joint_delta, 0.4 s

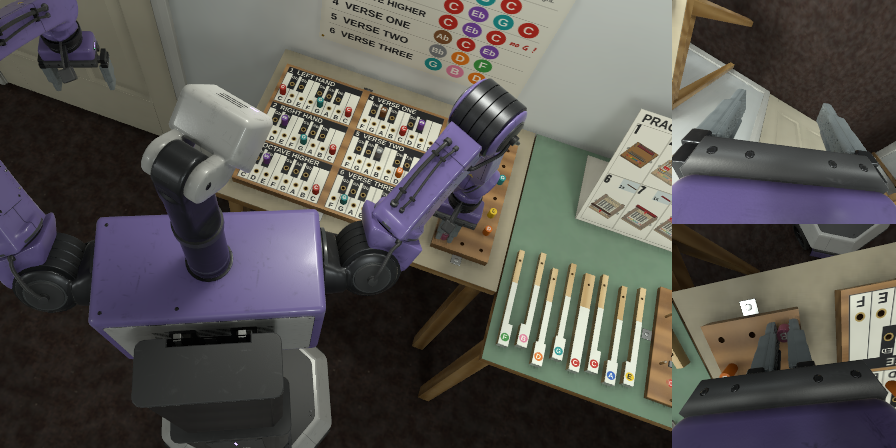R joints 149 32 -42 122 -4 -30 -8, 241 -489 42, -19 8 -98, 41 91 0, 15. L joints 151 25 16 97 -12 -74 40, 521 271 254, 0 0 -100, 0 100 0, 94. Torso joints 736. Base. Camera -269 -92 1290, 40 -11 -91, -8 -99 8

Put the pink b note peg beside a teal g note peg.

R560431505521540421536493 L499500500499500500500500 B500500500
